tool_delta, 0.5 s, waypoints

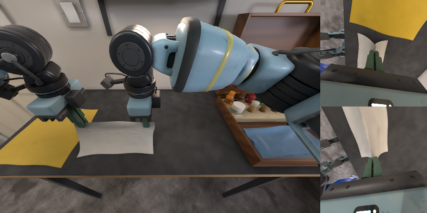R -43 265 210, 1 100 1, 0 -1 100, 3. L -245 265 209, 1 100 0, -1 0 100, 3. Base. Head 0 43. Camera 360, 0 68 73, 100 0 0

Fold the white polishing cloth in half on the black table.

R500461463500500500499 L500461463500500500499 B500500500 E500500
